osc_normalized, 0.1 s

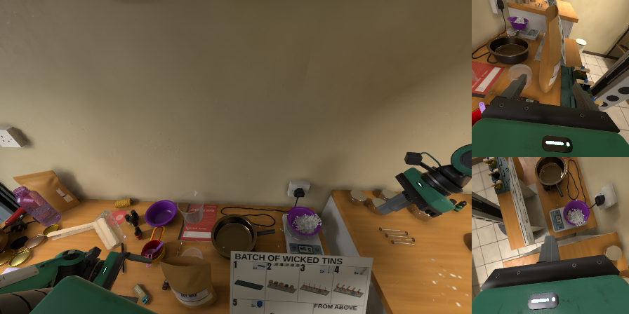R 554 -273 402, -7 47 -88, 99 15 0, 0. L 245 377 171, 27 -88 -39, -96 -29 0, 96. Base. Head 18 38. Camera 134 27 828, 75 24 -62, 31 -95 0

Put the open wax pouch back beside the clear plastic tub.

[0.000, 0.000, 0.000, 0.000, 0.000, 0.000, 0.99, -0.003, 0.028, 0.045, 0.020, 0.006, -0.003, -0.75, 0.000, 0.000, 0.000, 0.000, 0.000]
